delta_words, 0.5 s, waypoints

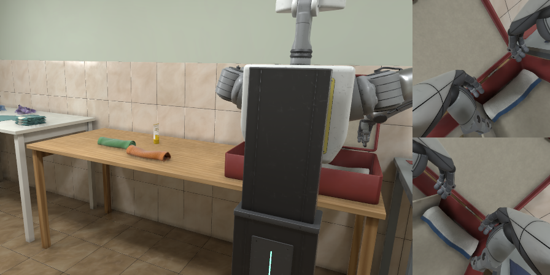R 750 312 1393, 1 100 2, 32 -2 95, 62, tips 12 12 134, 25 90 135, 7 90 135, -11 90 131. L 597 312 1466, 1 100 2, -54 2 -84, 61, tips 12 -12 134, 25 -90 135, 6 -90 135, -11 -90 131. Base. Camera 518, 1 22 98, 100 -3 0

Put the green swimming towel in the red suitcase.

R left 3 up 7 near 5 tipnear 1 close 1t500499500i500500500m500500500r500500500 L left 2 up 6 near 6 tipaway 0 open 1t500501500i500500500 B500500500
